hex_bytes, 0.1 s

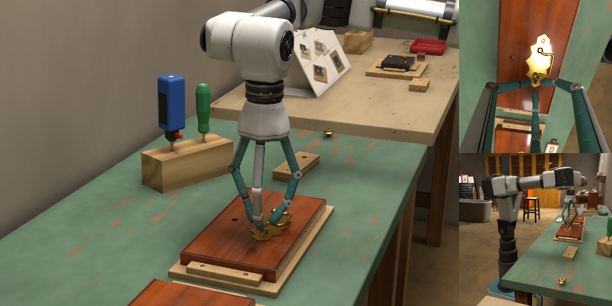R 58 518 1145, 0 100 0, 75 -1 -66, 22, tips 0 -17 199, 15 9 199, -15 8 199. Base. Camera 1428, 0 33 94, 100 -1 0

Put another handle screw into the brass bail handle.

8057EF7C4800800800DF7800800800800800800800800800800800800
